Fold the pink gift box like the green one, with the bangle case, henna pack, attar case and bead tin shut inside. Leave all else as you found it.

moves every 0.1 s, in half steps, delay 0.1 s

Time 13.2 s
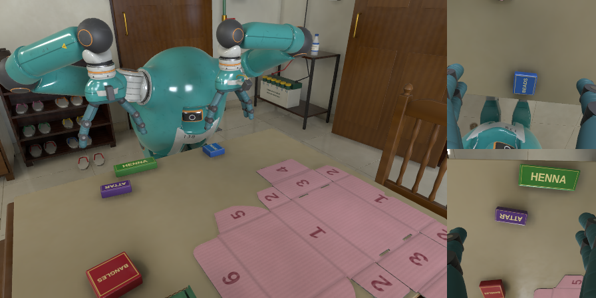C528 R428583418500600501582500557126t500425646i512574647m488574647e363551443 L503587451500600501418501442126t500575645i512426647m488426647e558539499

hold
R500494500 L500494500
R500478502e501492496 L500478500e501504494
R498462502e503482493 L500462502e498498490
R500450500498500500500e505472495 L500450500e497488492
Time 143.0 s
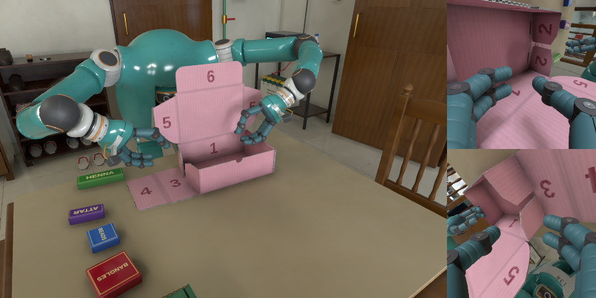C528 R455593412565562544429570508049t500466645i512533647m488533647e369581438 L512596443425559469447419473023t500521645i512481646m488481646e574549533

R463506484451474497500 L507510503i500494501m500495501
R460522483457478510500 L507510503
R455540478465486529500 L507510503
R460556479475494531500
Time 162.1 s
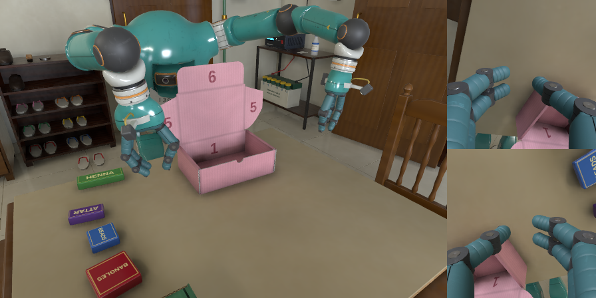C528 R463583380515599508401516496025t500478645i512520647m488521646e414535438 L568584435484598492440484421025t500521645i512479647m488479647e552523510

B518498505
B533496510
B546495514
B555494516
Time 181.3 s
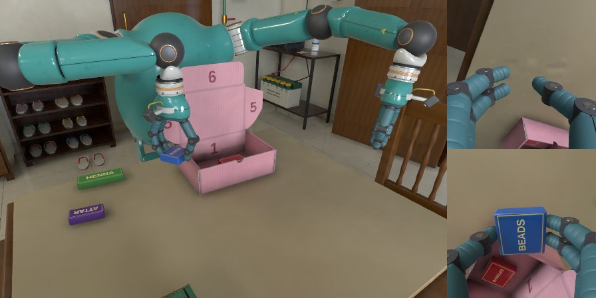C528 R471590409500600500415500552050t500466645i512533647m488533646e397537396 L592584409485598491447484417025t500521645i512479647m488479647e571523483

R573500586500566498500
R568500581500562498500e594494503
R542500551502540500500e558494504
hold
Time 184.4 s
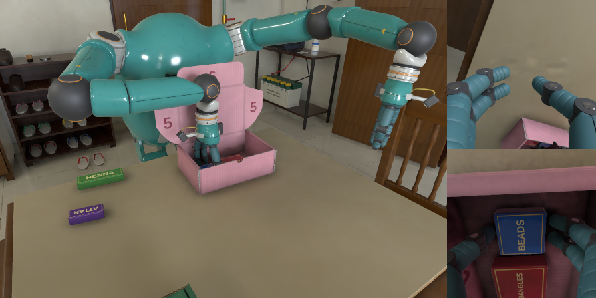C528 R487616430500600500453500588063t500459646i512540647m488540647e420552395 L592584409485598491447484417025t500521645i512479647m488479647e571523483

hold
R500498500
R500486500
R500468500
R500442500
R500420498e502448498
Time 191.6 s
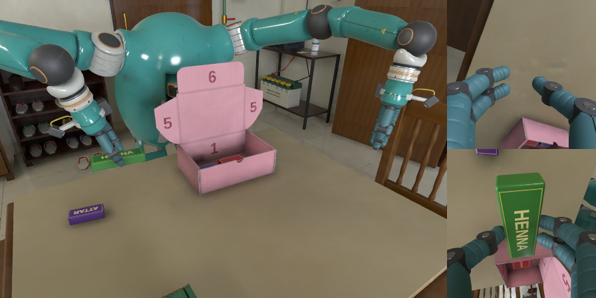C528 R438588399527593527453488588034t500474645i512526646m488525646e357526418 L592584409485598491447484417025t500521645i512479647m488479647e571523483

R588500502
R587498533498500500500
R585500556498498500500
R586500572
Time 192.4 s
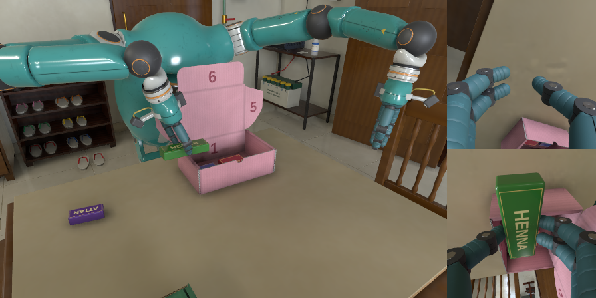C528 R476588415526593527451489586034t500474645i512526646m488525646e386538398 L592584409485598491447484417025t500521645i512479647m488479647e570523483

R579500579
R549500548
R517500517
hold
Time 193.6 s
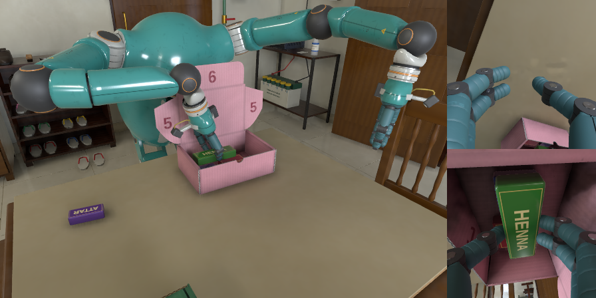C528 R492603431526593527450489586034t500474645i512526646m488525646e404548395 L592584409485598491447484417025t500521645i512479647m488479647e571523483

R500526500
R500514500
hold
R500500500
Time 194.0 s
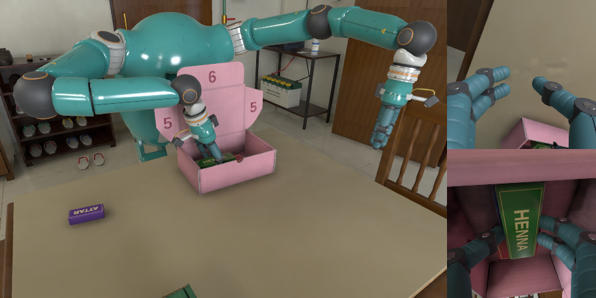C528 R492609431526593527450489586034t500474645i512526646m488526646e404551395 L592584409485598491447484417025t500521645i512479647m488479647e571523483

hold
Rt500509498i500492498m500492498
Rt500503499i500497499m500497499
Rt500499500i500501500m500501500
Rt500498500i500502500m500502500
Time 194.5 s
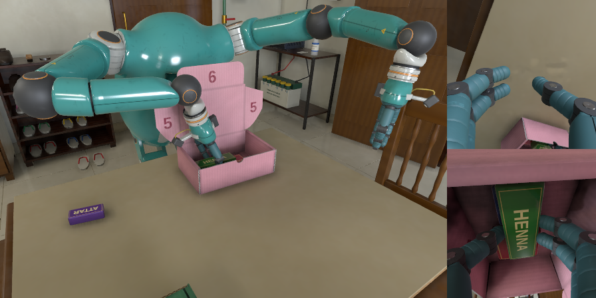C528 R492609431526593527450489586035t500473645i512526647m488526646e404551395 L592584409485598491447484417025t500521645i512479647m488479647e571523483

Rt500497500i500503500m500504500
Rt500497500i500504500m500504500
Rt500489500i500512500m500512500
Rt500481500i500519500m500519500
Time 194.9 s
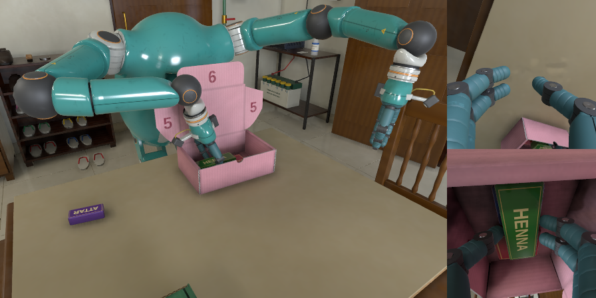C528 R492609431526593527450489586042t500470645i512529647m488529646e404551395 L592584409485598491447484417025t500521645i512479647m488479647e570523483

Rt500475500i500524500m500525500
Rt500481500i500519500m500519500
hold
hold
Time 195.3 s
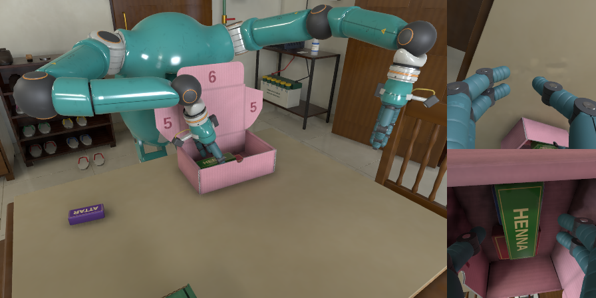C528 R492609431526593527450489586090t500446646i512553647m488553647e404551395 L592584409485598491447484417025t500521645i512479647m488479647e570523483

Rt500497500
Rm500501500
Rt500497499
hold
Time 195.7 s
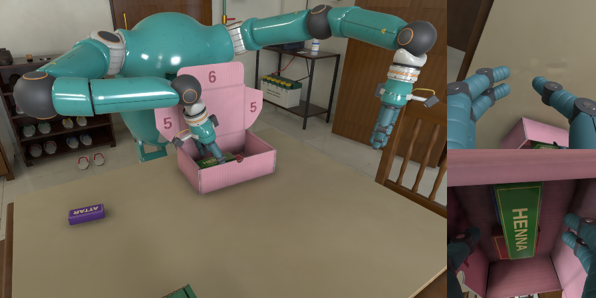C528 R492609431526593527450489586098t500442646i512557647m488557647e404551395 L592584409485598491447484417025t500521645i512479647m488479647e570523483

hold
hold
R500498500
R500488500
R500472498
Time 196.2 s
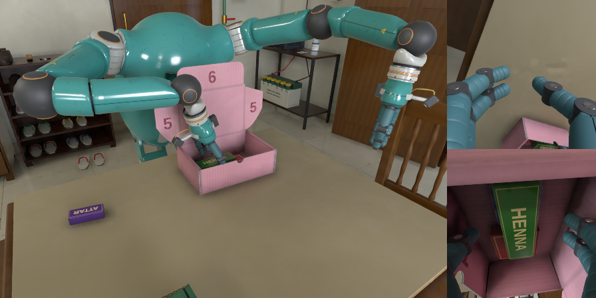C528 R492608431526593527450489586100t500440645i512557647m488557647e404551395 L592584409485598491447484417025t500521645i512479647m488479647e570523483

R500448500t500501500e502466498
R498428498500498500500
R484428489498492502500
R466440478496482503500
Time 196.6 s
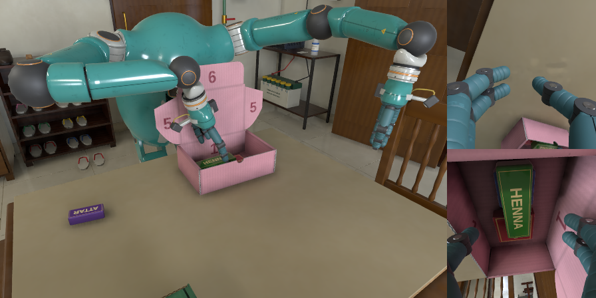C528 R491596431526593527449489585099t500441645i512557647m488557647e404545395 L592584409485598491447484417025t500521645i512479647m488479647e571523483

R440466460490468502500
R419486447488456502500
R410500441487452504500
R410502439487450504500
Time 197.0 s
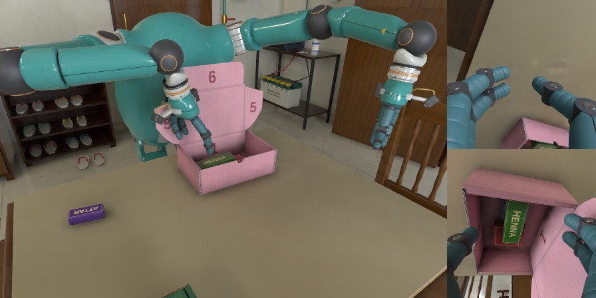C528 R477590422518595526429494570099t500441645i512557647m488557647e394539396 L592584409485598491447484417025t500521645i512479647m488479647e571523483

R408502439485448505500
R408500439484448503500
R408502439484450503500e436472530
R408502441487450504500
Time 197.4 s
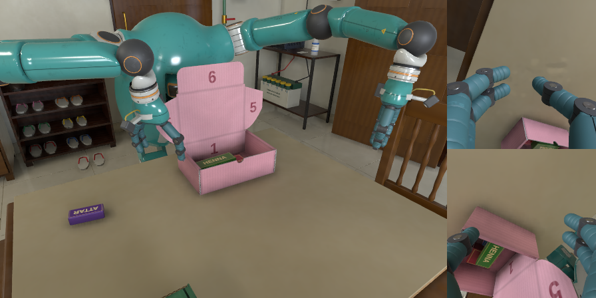C528 R457590409507598520408499540099t500441645i512557647m488557647e380536401 L592584409485598491447484417025t500521645i512479647m488479647e571523483

R410500441487450504500
R408502441484450503500
R408506441484448503500
R410514443486448502500
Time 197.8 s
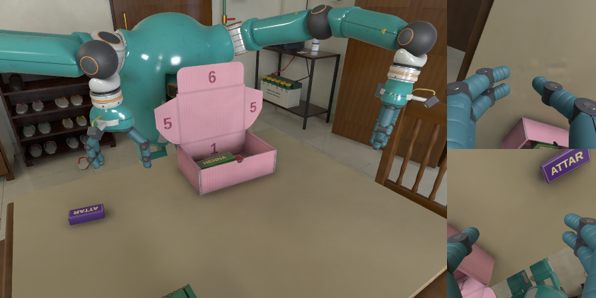C528 R437591396500600510400500504099t500441645i512557647m488557647e366530409 L592584409485598491447484417025t500521645i512479647m488479647e571523483

R415528444487450498500
R422538449487452496500
R450528468491468497500
hold
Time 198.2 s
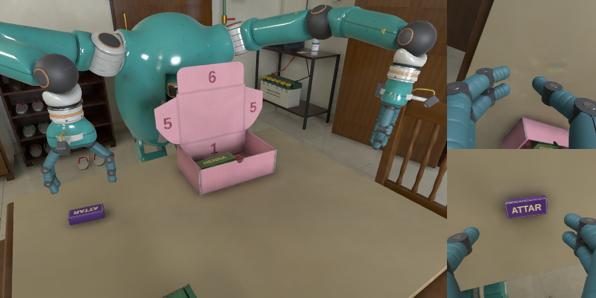C528 R419597384500600500405500470099t500441645i512557647m488557647e356525419 L592584409485598491447484417025t500521645i512479647m488479647e571523483

R500500498
hold
hold
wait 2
R502500502
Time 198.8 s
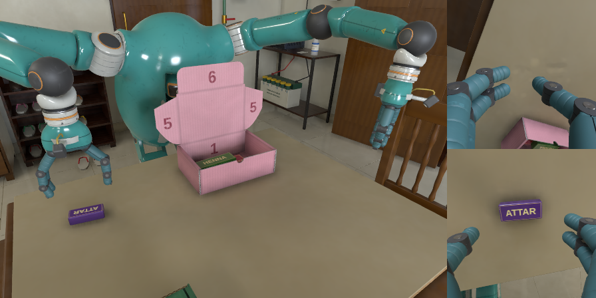C528 R419597384500600500405500468099t500441645i512557647m488557647e355525420 L592584409485598491447484417025t500521645i512479647m488479647e571523483

hold
hold
hold
R500522498500498500500t500502501m500499500
R500546498500496500500t500507501i500496500m500496500
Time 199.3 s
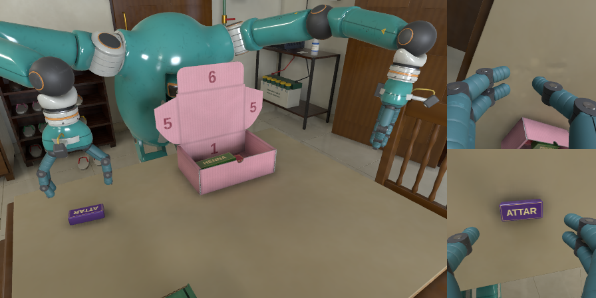C528 R419597384500600500405500468099t500441645i512557647m488557647e355525420 L592584409485598491447484417025t500521645i512479647m488479647e571523483

R500554498500496500500t500502501i500499500m500499500
R500550498500496500500t500506500i500496500m500495500
R500544498t500500499i500498500m500498500
R500538498t500502500i500497500m500496500
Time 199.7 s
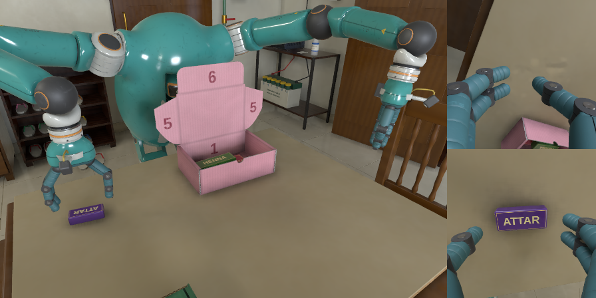C528 R419607383500600500406500465092t500445646i512555647m488555647e356528418 L592584409485598491447484417025t500521645i512479647m488479647e571523483

R500536500t500499500i500500499m500501500
R500534500t500499500m500501500
R500522500i500501500
hold
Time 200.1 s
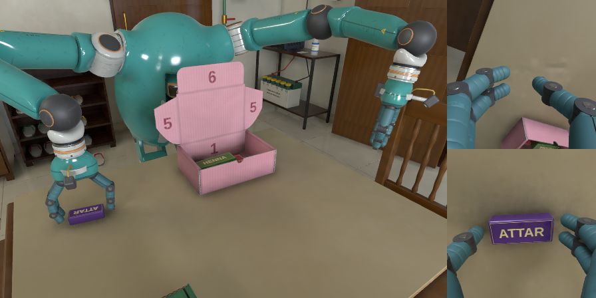C528 R419615383500600500406500465090t500446646i512553646m488553647e357531416 L592584409485598491447484417025t500521645i512479647m488479647e571523483

hold
hold
Rt500506500i500495500m500495500
hold
Ri500495500m500495500
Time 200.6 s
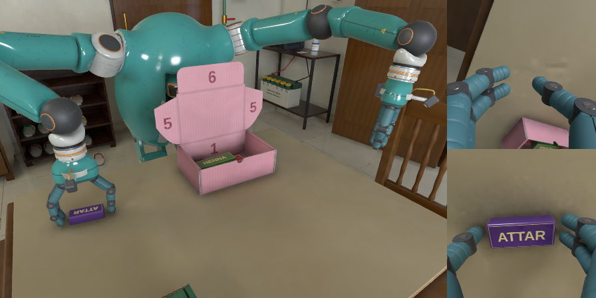C528 R419616383500600500406500465089t500447646i512553647m488553647e357532416 L592584409485598491447484417025t500521645i512479647m488479647e571523483

Ri500495500m500495500
Ri500495500m500495500
Rt500501500i500495500m500495500
Rt500503500i500495500m500495500
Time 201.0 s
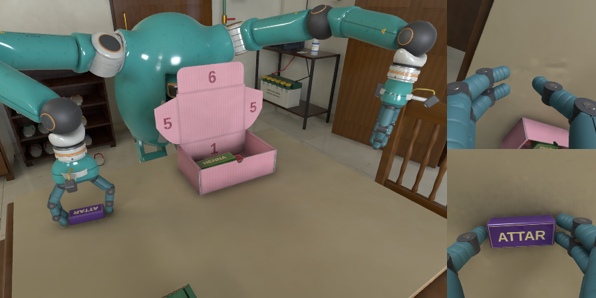C528 R419616383500600500406500465078t500451646i512546647m488546647e357532416 L592584409485598491447484417025t500521645i512479647m488479647e571523483

Rt500504500i500495500m500495500
Ri500495500m500495500
Rt500501500i500499500m500499500
Rt500507500i500495500m500495500
Rt500513499i500492499m500492499
Rt500514499i500490499m500490499
Rt500515499i500488499m500488499
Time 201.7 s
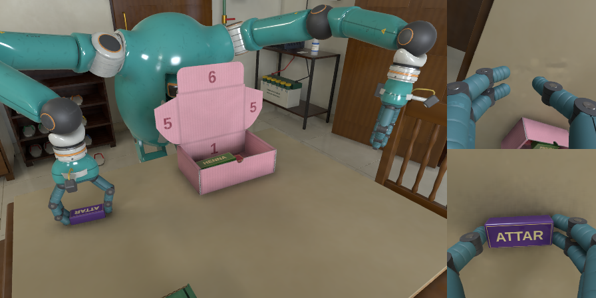C528 R419616383500600500406500465070t500454645i512541646m488541647e357532416 L592584409485598491447484417025t500521645i512479647m488479647e571523483

Ri500488499m500488499
hold
R500498500
R500496500
R500482500
R500458500
R500430500
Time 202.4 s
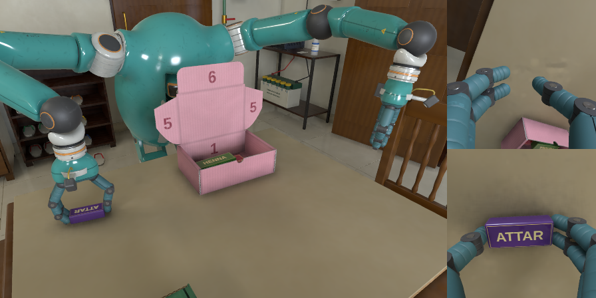C528 R419615383500600500406500465069t500455645i512541647m488541647e357531416 L592584409485598491447484417025t500521645i512479647m488479647e571523483

R500410500
R509406506500504500500
R525418516500512500500
R548442530500522500500
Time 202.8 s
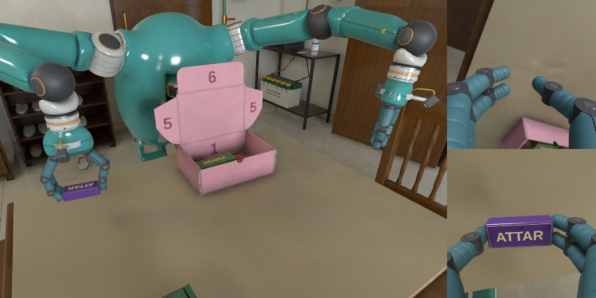C528 R420597384500600499406500466069t500455645i512541647m488541647e355525419 L592584409485598491447484417025t500521645i512479647m488479647e571523483

R573470546500534500500e538514463
R592490557500542500500e554520450
R600498561500544498500
R603502563502546498500
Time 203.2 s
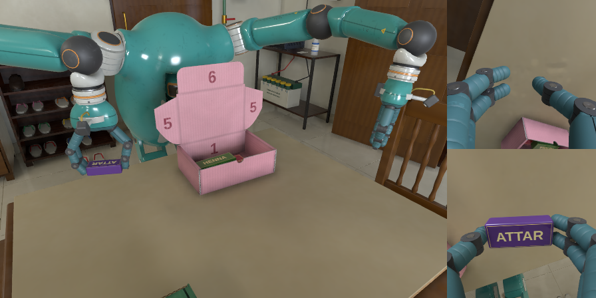C528 R434589393500600499401500488069t500455645i512541647m488541647e362527413 L592584409485598491447484417025t500521645i512479647m488479647e570523483

R603500563502548498500
R603500563500548500500
R603500565500548500500
R605500564500548498500e622514466
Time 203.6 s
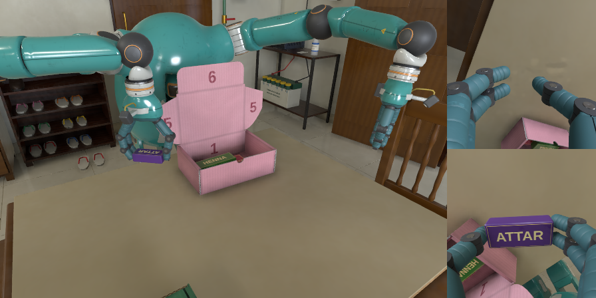C528 R456589406500600500402500522069t500455645i512541647m488541647e382535400 L592584409485598491447484417025t500521645i512479647m488479647e571523483

R603500563502548498500
R603500563502548498500
R601502563500548498500
R603500563500548498500
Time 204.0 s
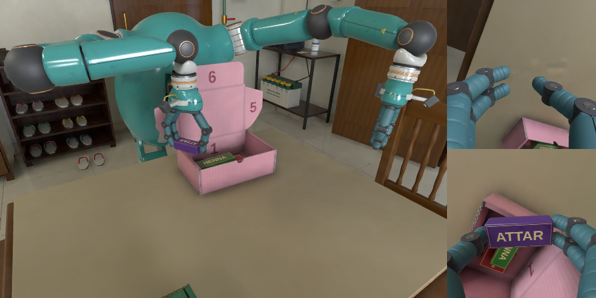C528 R478589420500600500416500554069t500455645i512541647m488541647e408538395 L592584409485598491447484417025t500521645i512479647m488479647e571523483

R603498563500546498500
R603500565500546498500
R601500565502548498500
R578500551502538498500e581490532
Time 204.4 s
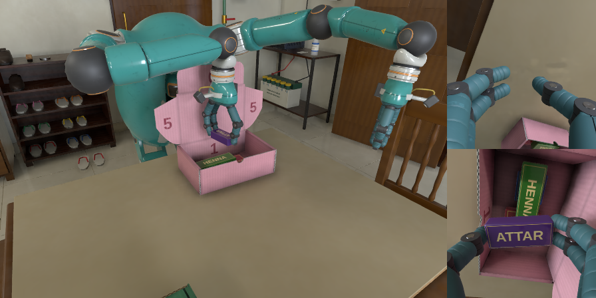C528 R501589434500600500439500579069t500455645i512541647m488541647e435539398 L592584409485598491447484417025t500521645i512479647m488479647e571523483

R537500524e538488518
R507500505500504498500e509496504
R498500498e500502500
hold
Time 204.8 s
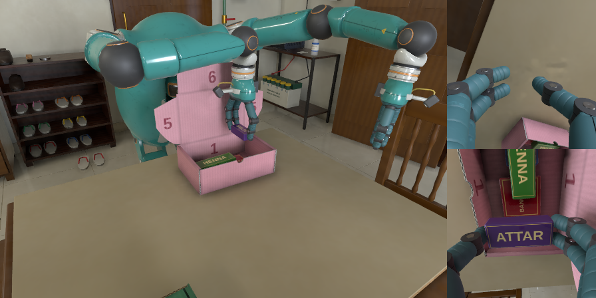C528 R511589440500600500453500588069t500455645i512541647m488541647e446537403 L592584409485598491447484417025t500521645i512479647m488479647e571523483

R500514500
R496542503500498500500
R496560503
R498564500
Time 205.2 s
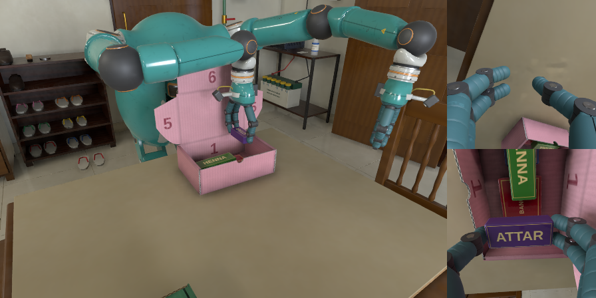C528 R511593440500600500453500588069t500455645i512541647m488541647e446540402 L592584409485598491447484417025t500521645i512479647m488479647e571523483

R500558500
R500546500
R500536500
R500528500
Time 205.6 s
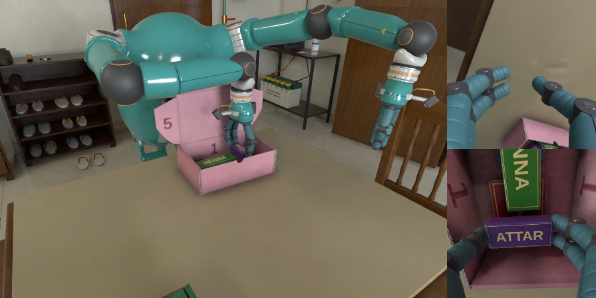C528 R510606440500600500453500588069t500455645i512541647m488541647e445547402 L592584409485598491447484417025t500521645i512479647m488479647e571523483

R500520500
R500510500
hold
hold
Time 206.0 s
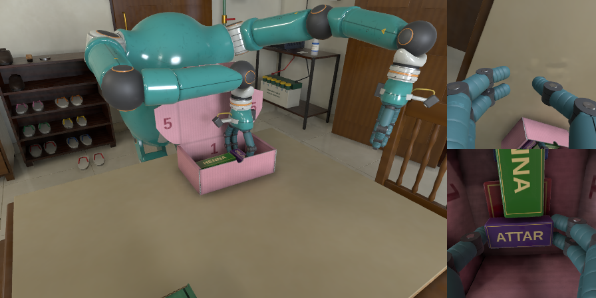C528 R510610441500600500452500588070t500454646i512541647m488541647e445549402 L592584409485598491447484417025t500521645i512479647m488479647e571523483

Rt500507500i500494500m500494500
Rt500501500i500500501m500500501
Rt500499500i500502500m500502500
Rt500497500i500503500m500502500
Rt500496500i500503500m500503500
Rt500495500i500506500m500506500
Rt500498500
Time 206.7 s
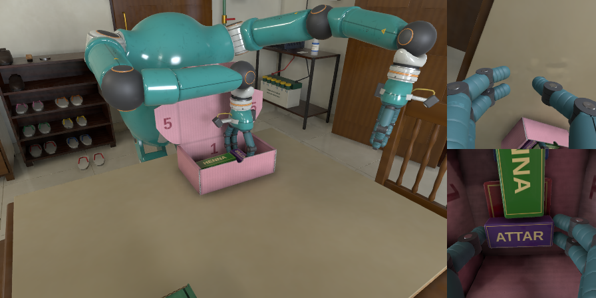C528 R510610440500600500453500588077t500450646i512545647m488544647e445549402 L592584409485598491447484417025t500521645i512479647m488479647e571523483

Rt500501500
Rt500501500
Rt500501500
R500492500
R500480500
